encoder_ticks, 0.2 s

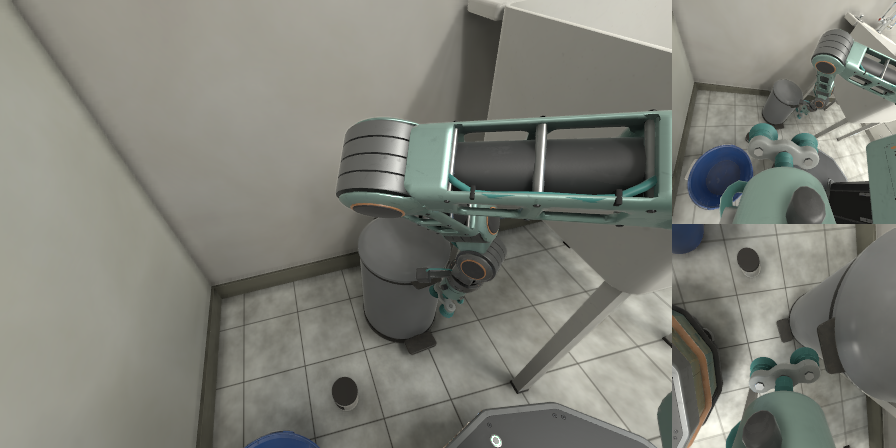R joints 88 -9 -35 123 -44 43 122, 335 -349 366, 25 -1 -97, 67 -72 18, 40. L joints 142 54 42 130 9 -22 113, 440 110 798, 13 -83 -54, -94 -28 19, 40. Torso joints 344. Camera 327 61 1008, 38 -60 -70, -89 -44 -11
3046,1948,1649,3450,1552,2538,3441,40,3663,2665,2526,3525,2147,1798,3334,40,344

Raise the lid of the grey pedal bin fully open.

3037,1950,1652,3438,1561,2539,3450,40,3663,2665,2527,3524,2147,1798,3335,40,344
